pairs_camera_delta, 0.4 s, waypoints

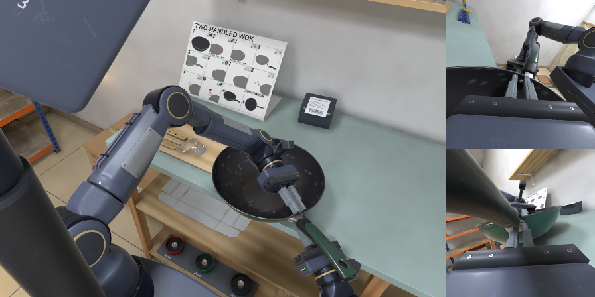R 201 190 805, -35 -80 49, 91 -15 39, 7. L 194 155 811, 42 76 -50, -82 9 -56, 13. Base. Camera 746, 0 -74 -67

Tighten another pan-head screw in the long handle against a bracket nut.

R: position x=+0 y=+0 z=-1 rotation rx=+0.1 ry=+0.0 rz=+0.2 grip=-3 | L: position x=+2 y=+1 z=+3 rotation rx=-17.6 ry=-40.6 rz=+19.7 grip=-3 | base forward=+0 left=+0 turn_left=+0.0
